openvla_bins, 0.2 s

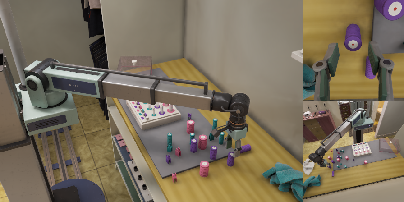R 337 202 1289, 3 82 57, -37 -52 77, 45. Base. Camera 1854, -3 -82 -57

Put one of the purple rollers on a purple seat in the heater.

128 137 134 128 128 128 120 128 128 128
